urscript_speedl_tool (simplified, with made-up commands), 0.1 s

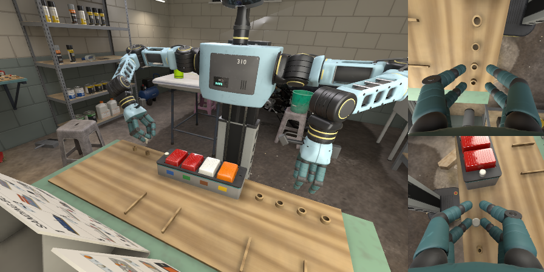R -209 362 673, 52 79 -33, -54 0 -84, 11, tips 18 -13 131, 19 13 131, -19 15 132, -19 -15 131. L 290 344 409, 0 100 0, 38 0 92, 34, tips 19 25 131, 19 -25 131, -19 -25 131, -19 25 131. Base. Camera 464, 2 47 89, 100 -4 0

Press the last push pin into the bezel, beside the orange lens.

right: speedl(in_tool([0.182, -0.012, 0.066, 0.04, -0.01, -0.08]), a=5)
right: rq_move(230)
right: set_thumb([0.000, 0.000, 0.000])
right: set_index([0.000, 0.000, 0.000])
right: set_middle([0.000, -0.011, -0.007])
right: set_ring([0.000, 0.012, -0.006])
left: speedl(in_tool([0.000, 0.000, 0.000, 0.00, 0.00, 0.00]), a=5)
left: rq_move(178)
left: set_thumb([0.000, 0.000, 0.000])
left: set_index([0.000, 0.000, 0.000])
left: set_middle([0.000, 0.000, 0.000])
left: set_ring([0.000, 0.000, 0.000])
set_base([0.000, 0.000, 0.00])
